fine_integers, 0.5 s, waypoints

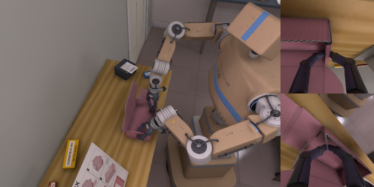R 436 -64 53, 7 12 -99, -43 90 7, 0, tips 0 -6 144, 0 6 145. L 520 114 57, 55 -9 -83, 17 99 0, 2, tips 0 8 144, 0 -11 145. Base. Camera 546 668 1067, -4 -64 -77, -100 5 1
43597,-6377,5316,-6644,29656,1497,0,0,-630,14433,0,616,14486,52037,11393,5716,2214,25420,-642,240,0,826,14435,0,-1075,14474,0,0,0

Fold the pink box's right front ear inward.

43317,-5584,5263,-7117,31750,3742,0,0,2175,12504,0,-3347,11440,51833,11261,4978,2217,25520,-652,0,0,-2086,12510,0,3143,11470,2,-4,-1
